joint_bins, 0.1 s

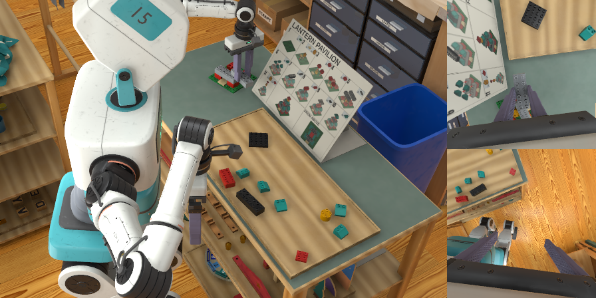R joints 133 68 -84 131 -45 111 -106, 239 -260 1063, 0 0 -100, 0 -100 0, 128. L joints 87 86 -86 93 90 -91 -53, 395 529 852, 0 -1 -100, -86 -50 0, 30. Torso joints 282. Base. Camera 251 -1136 2146, 4 71 -70, 100 -2 3

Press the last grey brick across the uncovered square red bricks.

128 128 128 128 128 128 128 255 126 129 130 115 126 127 122 0 128 128 128 128
